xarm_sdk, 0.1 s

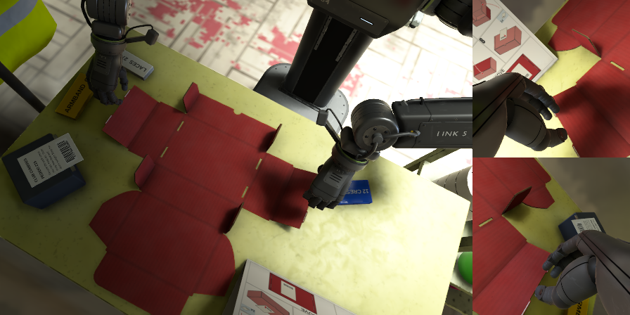R 572 -347 101, -10 -3 -99, 98 14 -10, 20, tips 12 23 104, 18 57 106, 3 55 105, -10 56 102, -23 58 92. L 535 132 101, -11 0 -99, -99 -2 11, 20, tips 12 -23 105, 18 -56 105, 3 -56 105, -10 -56 102, -23 -58 92. Base. Camera 786 29 730, -33 -11 -94, -51 86 8
right.set_servo_cartesian([572.3, -346.6, 100.5, -174.2, 0.9, 98.5])
right.set_gripper_position(212)
right.move_thumb(12.4, 23.2, 104.4)
right.move_index(18.3, 56.7, 106.1)
right.move_middle(3.4, 55.1, 104.8)
right.move_ring(-10.4, 55.8, 102.3)
right.move_little(-23.3, 57.9, 92.1)
left.set_servo_cartesian([535.5, 132.1, 100.8, 173.7, 0.2, -88.8])
left.set_gripper_position(213)
left.move_thumb(12.2, -23.2, 104.5)
left.move_index(18.1, -56.4, 105.4)
left.move_middle(3.4, -55.6, 105.2)
left.move_ring(-10.4, -56.0, 102.2)
left.move_little(-23.3, -57.6, 91.9)
base.move(0.0, 0.0, 0.0)

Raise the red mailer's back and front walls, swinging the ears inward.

right.set_servo_cartesian([563.6, -334.5, 105.7, -178.6, 3.8, 108.4])
right.set_gripper_position(213)
right.move_thumb(12.5, 23.0, 104.4)
right.move_index(17.4, 55.8, 105.1)
right.move_middle(3.4, 55.2, 104.9)
right.move_ring(-10.4, 56.1, 102.3)
right.move_little(-23.1, 58.4, 92.0)
left.set_servo_cartesian([546.7, 119.9, 106.8, 176.0, 0.7, -99.1])
left.set_gripper_position(210)
left.move_thumb(12.4, -23.0, 104.6)
left.move_index(18.1, -55.3, 105.4)
left.move_middle(3.4, -55.3, 104.8)
left.move_ring(-10.5, -56.2, 102.2)
left.move_little(-23.2, -58.0, 91.8)
base.move(0.0, -0.2, 0.0)
